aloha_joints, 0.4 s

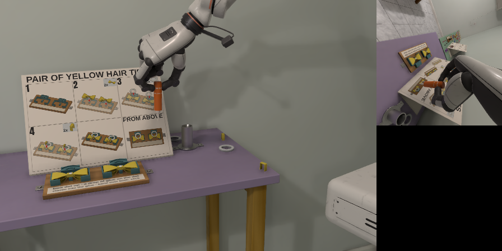R joints -9 25 96 45 43 -138, 727 218 204, 49 -3 -87, 6 100 -1, 7, tips 25 46 155, 25 83 156, 9 64 89, -14 61 79, -31 60 72. Torso joints 527. Base. Camera -153 652 393, 82 -50 -29, -53 -85 -3
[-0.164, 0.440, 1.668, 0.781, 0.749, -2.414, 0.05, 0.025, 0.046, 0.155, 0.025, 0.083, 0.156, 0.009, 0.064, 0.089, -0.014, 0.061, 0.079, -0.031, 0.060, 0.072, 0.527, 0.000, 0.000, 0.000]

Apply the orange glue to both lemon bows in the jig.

[-0.013, 0.493, 1.605, 0.738, 0.842, -2.497, 0.00, 0.026, 0.053, 0.152, 0.027, 0.075, 0.152, 0.009, 0.064, 0.089, -0.015, 0.061, 0.079, -0.031, 0.059, 0.073, 0.527, 0.000, 0.000, 0.000]
